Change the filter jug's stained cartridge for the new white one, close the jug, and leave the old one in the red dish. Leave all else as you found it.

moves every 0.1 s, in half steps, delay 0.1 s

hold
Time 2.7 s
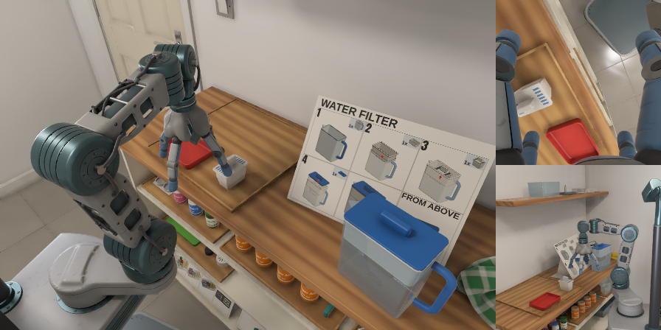C541 R454641418500600500409500542160t500407658i593500658m500593658r407500658e425584354

Ri503500499r497500499
Ri511500495r489500495
Ri518500490r482500490
Ri521500487r479500487
hold
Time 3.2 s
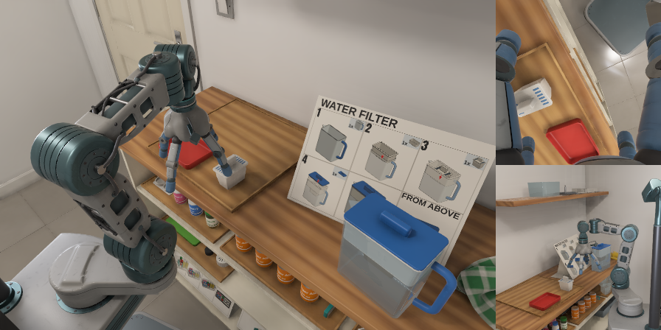C541 R454641418500600500409500542160t500407658i609500649m500593658r391500649e425584354

Ri512500491r488500491
Ri509500493r491500493
hold
Ri504500497r496500497
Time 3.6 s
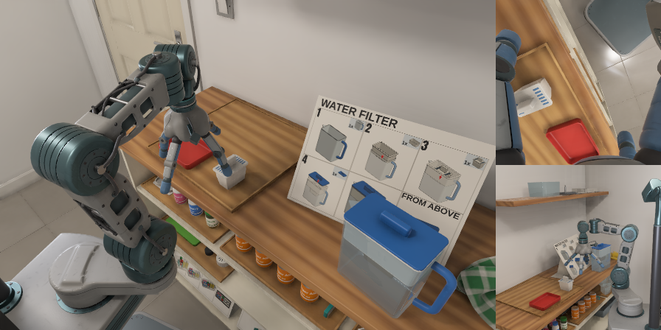C541 R454641418500600500409500542160t500407658i622500640m500593658r378500640e425584354

R500494500
R500480500e500482500
R500464500e500464500
R500452500e502454498
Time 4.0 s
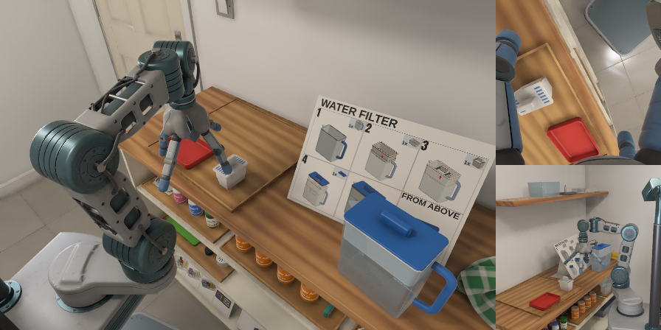C541 R454637418500600500409500542160t500407658i624500638m500593658r376500638e425580354

R500450500e502454498
R500456500e498456500
R498470500e496464502
hold
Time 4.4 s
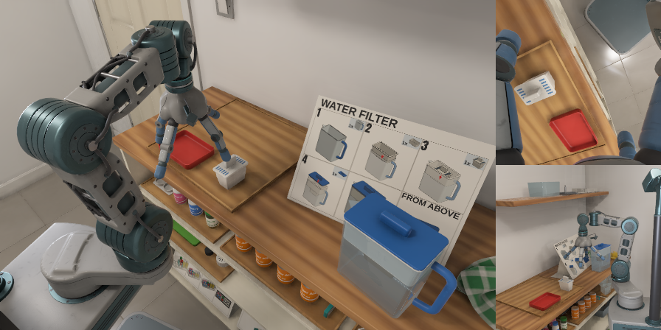C541 R454628418500600500409500542160t500407658i624500638m500593658r376500638e425571354

R500498500
hold
hold
hold
B499500498
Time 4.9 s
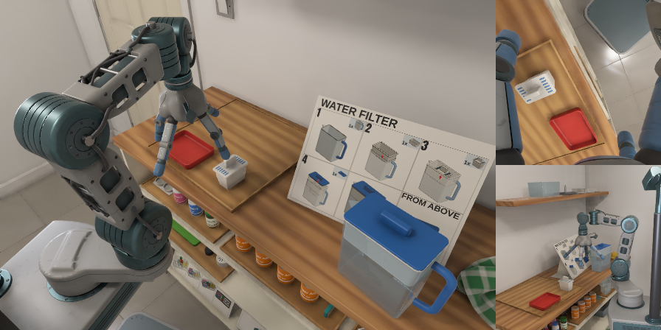C541 R454628418500600500409500542160t500407658i624500638m500593658r376500638e425571354

B493500488
B483500471
R500498494 B473501453
B466502441
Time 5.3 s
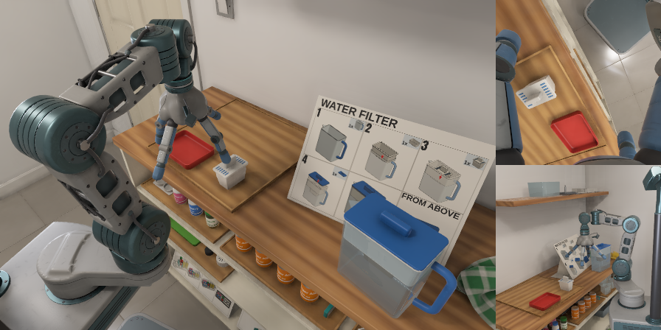C541 R456628410500600500412500547160t500407658i624500638m500593658r376500638e422571345

B462502436
R500500500 B463502438
B467502444
B473501456
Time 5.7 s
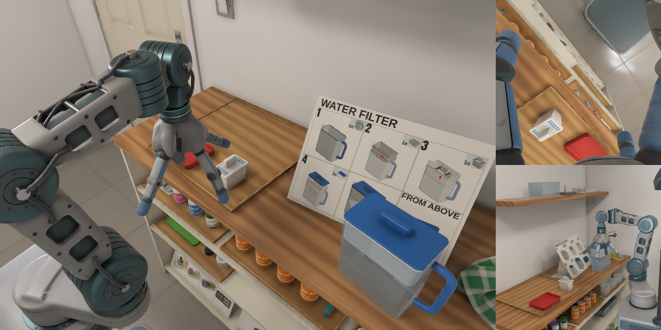C541 R457627381500600500422500563160t500407658i624500638m500593658r376500638e412571324

B482501473
B494500488
R502500506 B509500490
B524500478
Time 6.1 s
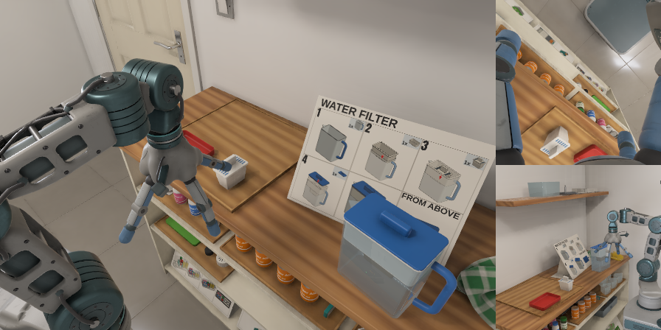C541 R457627370500600500427500569160t500407658i624500638m500593658r376500638e409571320

B537499460
R504502499 B548498446
B555497440
B558497439
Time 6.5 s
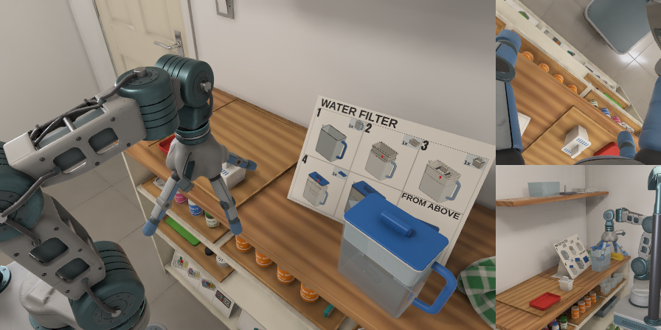C541 R474627371500600500437500577160t500407658i624500638m500593658r376500638e421571327

B555497442
B548498450
B537499462
R497498499 B523499477
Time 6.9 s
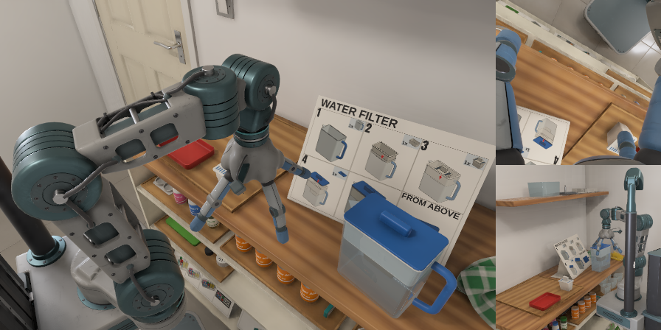C541 R496628368500600500450500587160t500407658i624500638m500593658r376500638e436571333

hold
R496496501
hold
R501500502
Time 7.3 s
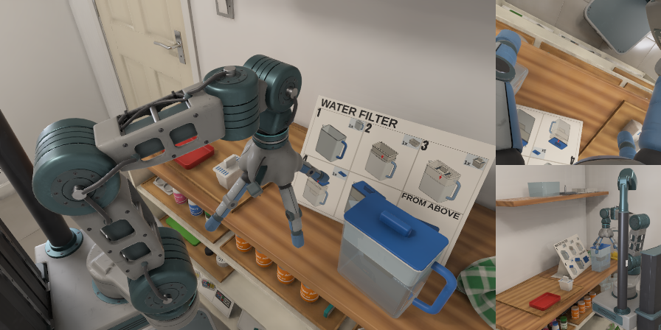C541 R499627367500600500453500588160t500407658i624500638m500593658r376500638e437571334

hold
hold
hold
hold
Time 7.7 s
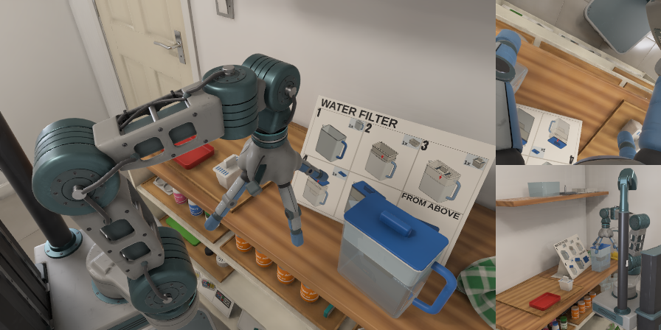C541 R499627367500600500453500588160t500407658i624500638m500593658r376500638e437571334

R518496497t500508500m500492500
R534492493t500512500m500488500e533492501
R540492491t500511500m500489500e539492497
R534492493t500511499m500490499e527496496
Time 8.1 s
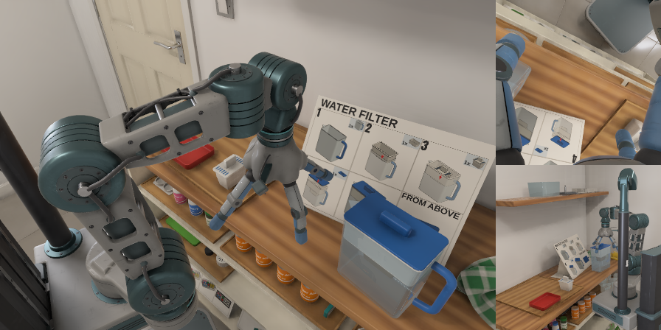C541 R504627367500600500453500588149t500417658i624500638m500584658r376500638e443570334

R529490496500498500500t500511500m500489500e513500501
R527490496t500511500m500489500
R527488493502498499500t500512500m500489500
R530488494502498499500t500511500m500489500
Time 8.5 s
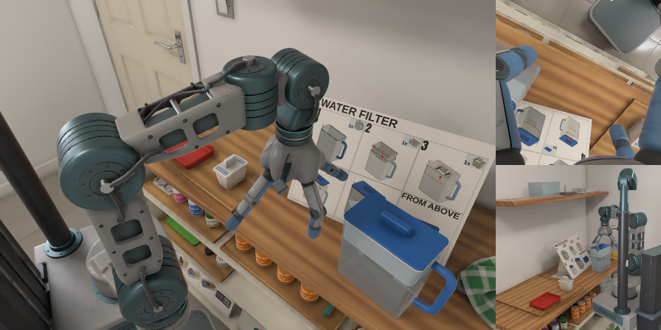C541 R510625365499600500452500588123t500430658i624500638m500572658r376500638e447570335

R547486491502494499500t500511500m500489500
R577482487500492500500t500512500m500489500
R597480480500490500500t500512500m500489500
R601482480499488498500t500511500m500488500
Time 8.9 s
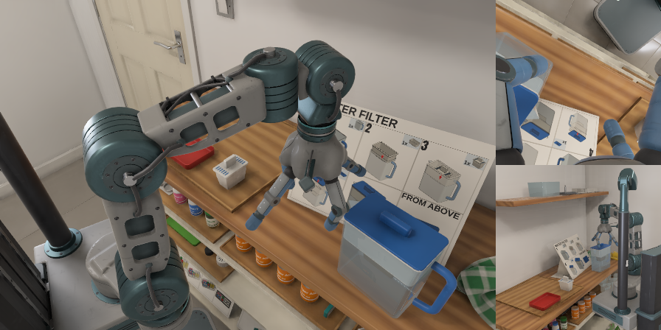C541 R523621363499600500448499585095t500445658i624500638m500559658r376500638e459571340

R599484481499488498500t500505500m500489500
R599488484499490498500t500503500m500495500
R598496486500490497500t500502499m500498499
R595506489499490498500t500508498i499500501m500491498r501500501
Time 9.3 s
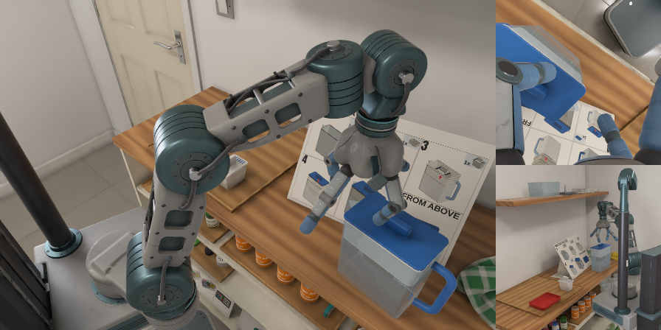C541 R544618359499600500441499581077t500453658i624500638m500548658r376500638e480577346

R575516495499494498500t500501500i500500499m500497500r500500499
R551522503
R524516503i501500499m500502501r499500499
R508506501
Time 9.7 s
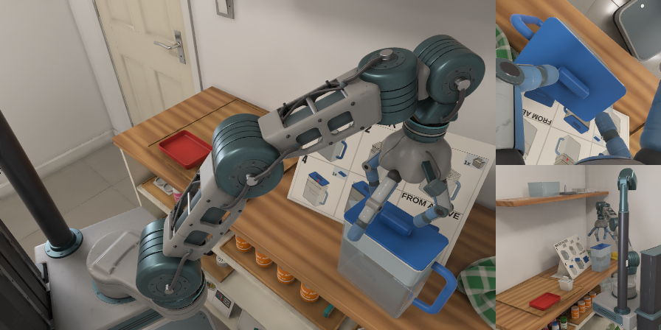C541 R558622359499600500438499578071t500455657i623500638m500545657r377500638e491582350

Rt500499500m500501500
R500500500
hold
R500510500500498500500
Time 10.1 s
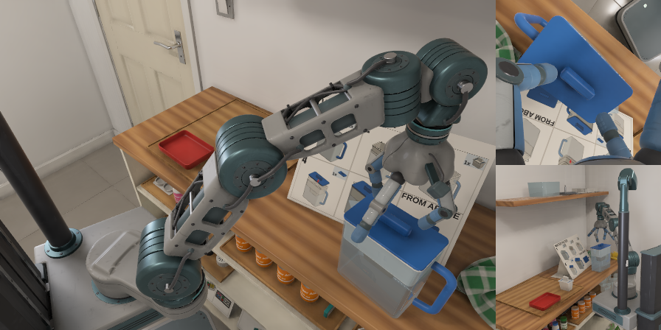C541 R558622359500600500438500578073t500454657i624500638m500546658r376500638e491582350

R501524502
R501536502
R501540502
R501536502
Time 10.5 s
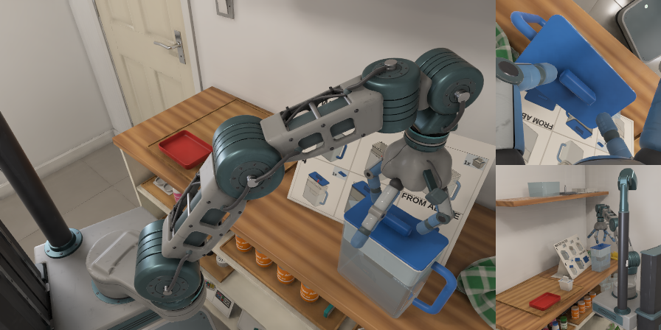C541 R558628359500600500437500578073t500454657i624500638m500546658r376500638e490582348

R500528500
R500516500
hold
hold
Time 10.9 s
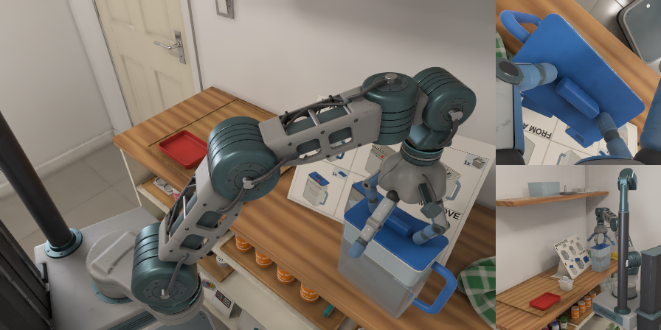C541 R558633359500600500437500578073t500454657i624500638m500546658r376500638e489582348

R500500500
Rt500502500m500497500
Rt500505500m500495500
Rm500495500
Rt500505500m500495500
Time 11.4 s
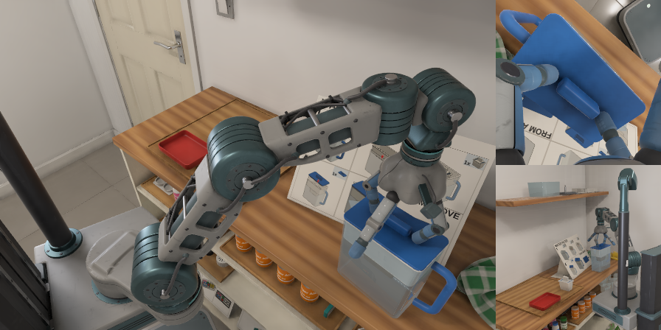C541 R559633359500600500437500578065t500458657i624500638m500542658r376500638e489582348

Rt500505500m500495500
Rt500505500m500495500
Rt500505500m500495500
Rt500503499i499500501m500494498r501500501
Rt500509497i494500505m500485495r506500505
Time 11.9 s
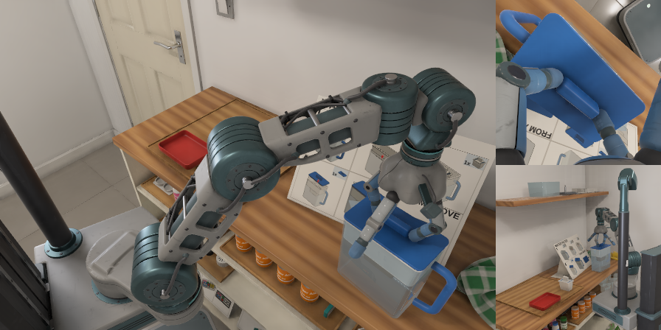C541 R559633359500600500437500578057t500463658i624500638m500538658r376500638e489582348

Rt500514495i493500506m500477491r507500506
Rt500515495i493500506m500476491r507500506
R500488500t500515495i493500505m500476491r507500505
R500470500i493500505r507500505
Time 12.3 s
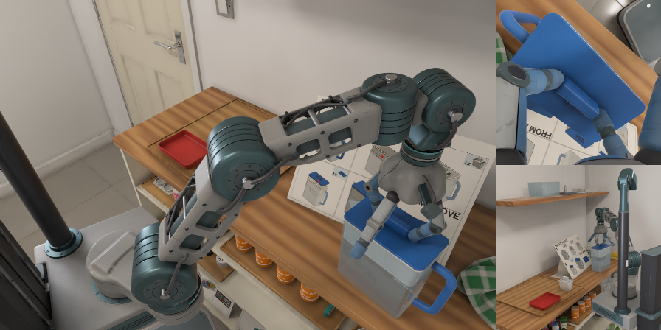C541 R559632359500600500437500578054t500464657i616500645m500537657r384500645e489582348

R493444505i493500505r507500505
R486420512i493500505r507500505
R468420530i493500505r507500505
R446438551i493500504r507500504
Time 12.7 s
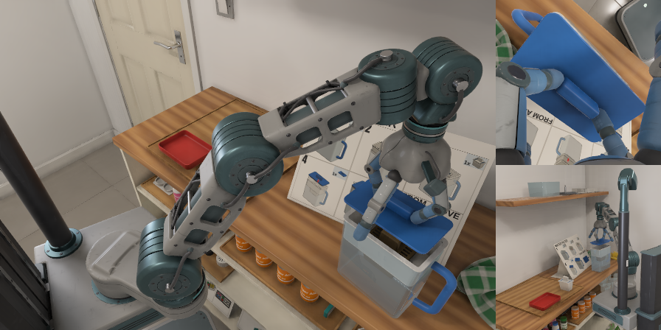C541 R555618362500600500437500578054t500464657i608500651m500537657r392500651e490581351

R427466567i494500504r506500504
R419492572
R417508576500500500500i496500502r504500502e429474497
R418514578i500500499r500500499
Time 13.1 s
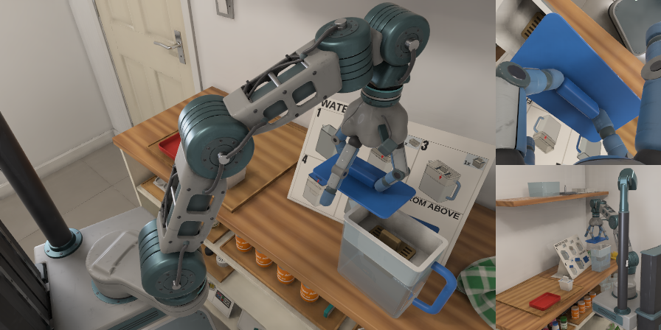C541 R539615377501600500437501578054t500464657i602500654m500537657r398500654e476574353

R418516578
R420518581i498500501r502500501
R423518585i495500502r505500502
R425518585
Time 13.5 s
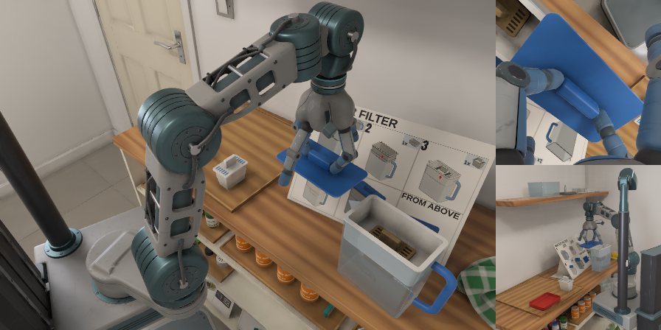C541 R522618394501600500437501578054t500464657i600500655m500537657r400500655e465571353

R428520588
R431522589
R433524592
R437526594
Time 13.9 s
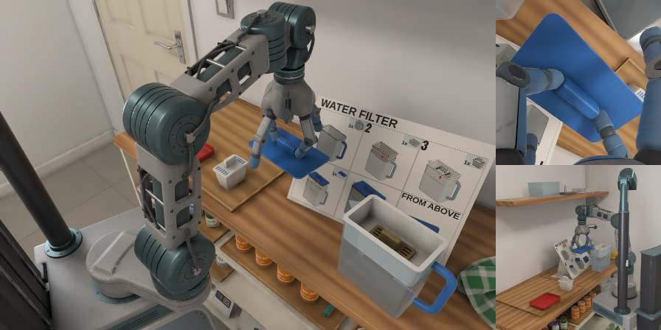C541 R508623412501600500437500578054t500464657i597500656m500537657r403500656e462570357

R444528597e512508545
R449528600e519514555
R456532600e522524563
R463536603e521530571
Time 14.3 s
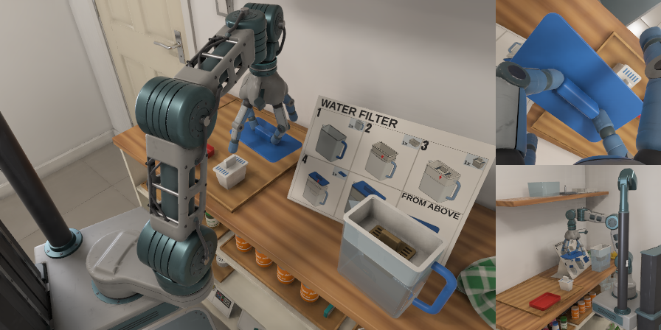C541 R497628433500600499437501578054t500464657i597500656m500537657r403500656e466574369

R475542603e524534581
R488544607e524534589
R505544607e526540595
R519544602e526544595
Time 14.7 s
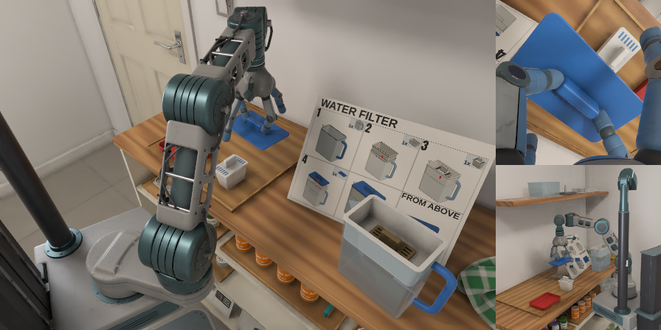C541 R493637455500600499437501578054t500464657i597500656m500537657r403500656e471582388

R532548597
R539552593
R540564584
R536576575
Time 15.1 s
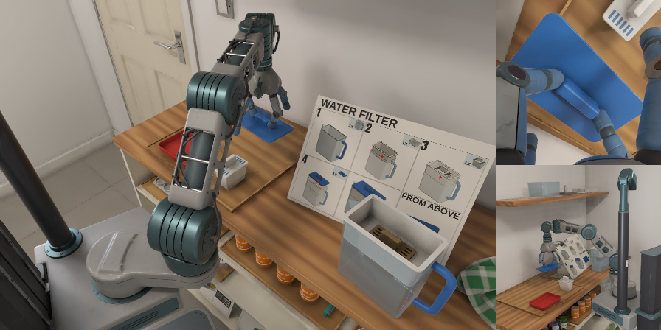C541 R500648475500600499437501578054t500464657i597500656m500537657r403500656e477592408

R531590557
R523600543
R515594524
R510580510
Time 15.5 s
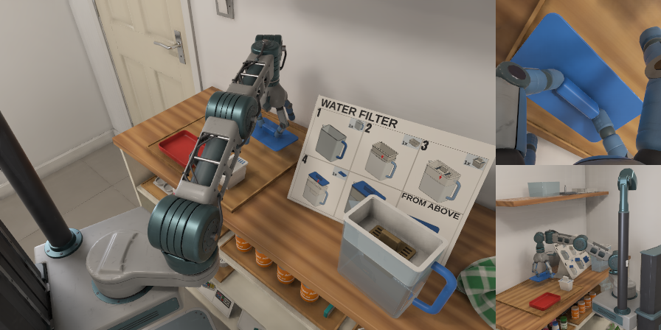C541 R505668484500600499437501578054t500464657i597500656m500537657r403500656e482612418

R504558502
R502538499
R502518499
hold
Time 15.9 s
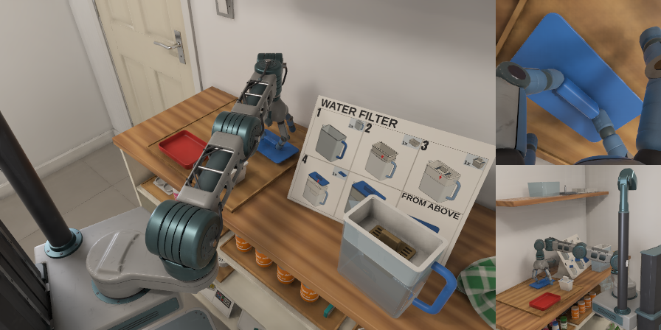C541 R505677485500600500437500578054t500464657i597500656m500537657r403500656e482622418

hold
Rt500514495m500479492
R500498500t500506498m500490497
R500496500t500499500m500501500
R500492500t500497500m500503500
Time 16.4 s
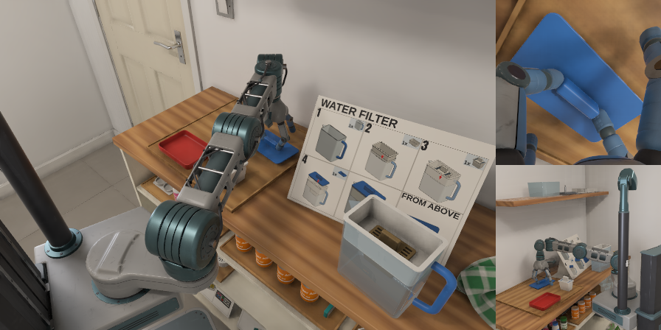C541 R505677485500600500437500578056t500463657i597500656m500538657r403500656e482621417

R500476500t500496500m500504500
R500454497t500494500i510500495m500506500r490500495
R499426491i515500492r485500492
R496408481i519500489m500503500r481500489
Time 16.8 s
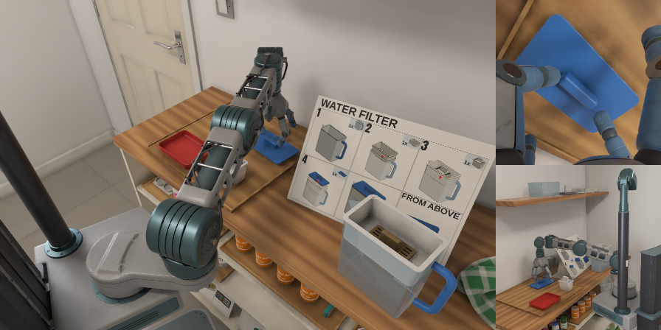C541 R505668484500600500437500578068t500457657i604500652m500544658r396500652e482612417

R493402463i517500488r483500488
R489408444i512500490r488500490
R487420426i508500493r492500493
R486434414
